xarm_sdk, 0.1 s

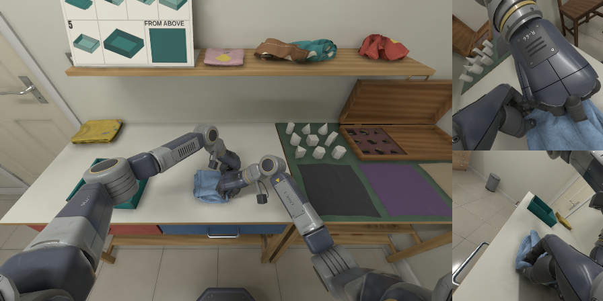R 467 -1 824, 2 17 -99, 9 98 17, 3, tips 13 37 125, 19 53 126, 4 56 125, -13 48 123, -27 49 110. L 567 -9 822, -1 17 -99, -7 98 17, 4, tips 15 -31 125, 26 -49 125, 2 -49 126, -13 -47 122, -28 -49 110. Base. Head 0 46. Camera 115 -1 1445, 70 0 -72, 0 -100 0
right.set_servo_cartesian([466.9, -0.8, 823.6, 170.4, 0.2, 174.9])
right.set_gripper_position(25)
right.move_thumb(12.6, 36.6, 125.2)
right.move_index(19.4, 53.1, 126.3)
right.move_middle(4.2, 55.7, 125.0)
right.move_ring(-13.2, 48.1, 122.5)
right.move_little(-27.5, 49.4, 109.7)
left.set_servo_cartesian([567.3, -9.0, 822.1, 170.3, 0.1, -175.9])
left.set_gripper_position(31)
left.move_thumb(14.7, -30.6, 124.9)
left.move_index(25.6, -48.7, 125.2)
left.move_middle(2.3, -49.4, 126.4)
left.move_ring(-12.7, -46.6, 121.6)
left.move_little(-27.7, -48.6, 109.7)
base.move(0.0, 0.0, 0.0)
head.move(-0.1, 45.8)

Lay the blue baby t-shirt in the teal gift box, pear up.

right.set_servo_cartesian([466.2, 1.9, 835.8, 171.1, 0.1, 174.4])
right.set_gripper_position(0)
right.move_thumb(17.3, 62.9, 114.8)
right.move_index(20.1, 36.8, 120.0)
right.move_middle(4.6, 49.1, 122.0)
right.move_ring(-12.9, 47.0, 122.1)
right.move_little(-27.5, 49.3, 109.7)
left.set_servo_cartesian([567.7, -5.5, 835.2, 171.3, 0.0, -175.4])
left.set_gripper_position(0)
left.move_thumb(17.5, -57.4, 115.9)
left.move_index(19.7, -36.1, 119.3)
left.move_middle(4.3, -40.9, 121.9)
left.move_ring(-12.7, -46.5, 121.6)
left.move_little(-27.8, -48.6, 109.7)
base.move(0.0, 0.2, 0.0)
head.move(0.0, 45.7)
